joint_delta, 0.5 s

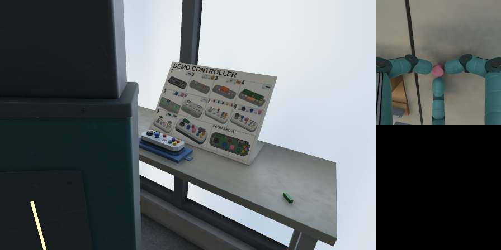R joints -10 39 42 15 -30 161, 677 128 13, 20 7 -98, -92 -33 -21, 22, tips 0 -19 136, 17 10 136, -17 10 137. Torso joints 660. Base. Camera -400 -141 376, 91 -15 -38, -14 -99 6

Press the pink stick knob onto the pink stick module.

R500501497501501499478t500504500i495498500m505498500 B500500500
